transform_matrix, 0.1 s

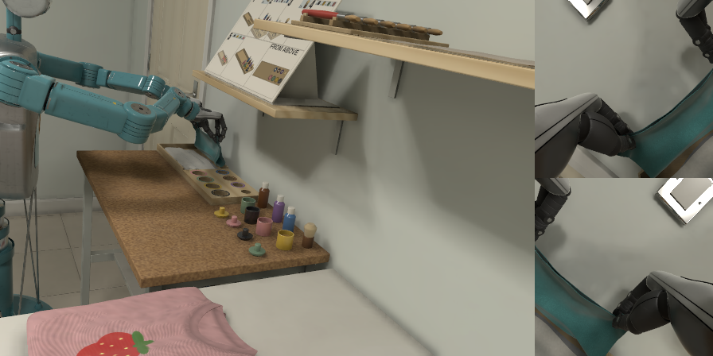R 729 -59 123, 44 0 -90, 90 0 44, 0, tips 13 38 125, 20 49 125, 4 49 126. L 728 129 123, 44 0 -90, -90 0 -44, 0, tips 14 -39 125, 19 -51 126, 3 -47 126. Base. Camera 28 -1596 563, 49 81 -32, 87 -47 15
right matrix: -0.003 0.898 0.440 0.729 1.000 0.002 0.002 -0.059 0.001 0.440 -0.898 0.123; gripper: 0.000; thumb: 0.013 0.038 0.125; index: 0.020 0.049 0.125; middle: 0.004 0.049 0.126
left matrix: 0.000 -0.899 0.439 0.728 -1.000 0.000 -0.001 0.129 0.001 -0.439 -0.899 0.123; gripper: 0.000; thumb: 0.014 -0.039 0.125; index: 0.019 -0.051 0.126; middle: 0.003 -0.047 0.126
base: 0.000 0.000 0.000

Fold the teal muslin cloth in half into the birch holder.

right matrix: -0.002 0.903 0.429 0.722 1.000 0.000 0.003 -0.059 0.003 0.429 -0.903 0.109; thumb: 0.017 0.058 0.118; index: 0.019 0.036 0.120; middle: 0.005 0.042 0.123
left matrix: -0.001 -0.903 0.431 0.721 -1.000 0.000 -0.003 0.129 0.002 -0.431 -0.903 0.109; thumb: 0.017 -0.058 0.118; index: 0.019 -0.037 0.121; middle: 0.004 -0.042 0.122
